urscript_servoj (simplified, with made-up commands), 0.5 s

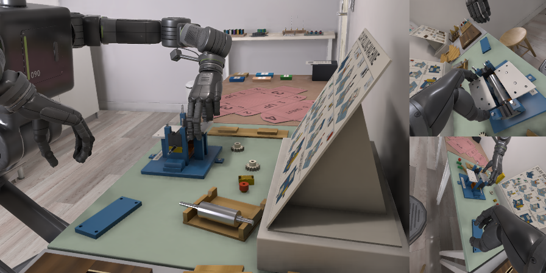R joints 74 97 -68 133 101 -51 -17, 344 -297 122, 0 0 -100, 64 77 0, 30, tips 15 25 125, 21 69 126, 4 69 125, -13 70 121, -28 72 110. L joints 93 24 -88 79 110 -59 -42, 530 -7 90, 0 -1 -100, 0 100 -1, 80, tips 15 -1 124, 24 -96 125, 6 -95 125, -10 -42 57, -21 -39 53. Torso joints 204. Base. Camera 805 -881 402, -27 90 -34, 96 27 -5
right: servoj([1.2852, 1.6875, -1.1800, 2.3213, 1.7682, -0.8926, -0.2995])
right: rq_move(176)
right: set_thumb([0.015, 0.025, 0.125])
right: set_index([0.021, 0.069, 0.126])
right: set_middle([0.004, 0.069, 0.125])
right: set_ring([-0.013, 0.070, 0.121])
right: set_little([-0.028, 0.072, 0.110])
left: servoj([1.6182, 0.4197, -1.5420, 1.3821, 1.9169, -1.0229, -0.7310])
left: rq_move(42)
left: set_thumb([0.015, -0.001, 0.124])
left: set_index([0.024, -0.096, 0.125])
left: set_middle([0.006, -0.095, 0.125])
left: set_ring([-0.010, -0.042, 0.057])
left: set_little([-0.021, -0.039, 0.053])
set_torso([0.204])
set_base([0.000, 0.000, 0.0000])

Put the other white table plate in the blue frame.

right: rq_move(178)
right: set_ring([-0.013, 0.070, 0.122])
left: servoj([1.5977, 0.3677, -1.5218, 1.2523, 1.9996, -1.1292, -0.7586])
left: rq_move(80)
left: set_thumb([0.015, -0.021, 0.125])
left: set_index([0.023, -0.086, 0.126])
left: set_middle([0.006, -0.086, 0.125])
left: set_ring([-0.011, -0.042, 0.057])
left: set_little([-0.020, -0.039, 0.053])
set_base([0.000, 0.000, 0.0006])
